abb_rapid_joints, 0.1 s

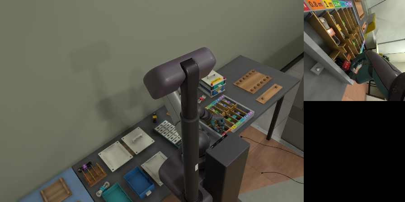R joints 18 74 -35 103 -59 14 109, 239 -408 60, -48 -2 -88, 2 -100 2, 22, tips 15 28 124, 23 66 125, 6 66 126, -11 43 56, -22 41 51. Torso joints 826. Base. Camera -395 486 1298, 63 -41 -66, -63 -77 -12
MoveAbsJ [17.7,74.1,-35.3,103.1,-59.0,14.5,108.6], vmax, fine, tool0;
g_MoveTo 22.1;
Set_thumb [14.7,28.4,124.4];
Set_index [23.5,65.5,125.1];
Set_middle [5.6,65.5,125.5];
Set_ring [-10.5,43.4,55.6];
Set_little [-22.0,41.5,50.6];
Set_torso [826.4];
Set_base [0.0,0.0,0.0];

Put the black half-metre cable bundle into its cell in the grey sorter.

MoveAbsJ [17.8,74.2,-35.2,103.0,-59.0,14.5,108.6], vmax, fine, tool0;
g_MoveTo 7.5;
Set_thumb [15.7,36.4,122.4];
Set_index [23.5,61.5,124.1];
Set_middle [5.6,61.0,124.0];
Set_ring [-10.3,42.9,55.6];
Set_little [-21.5,41.4,50.6];
Set_base [0.0,-0.2,0.0];
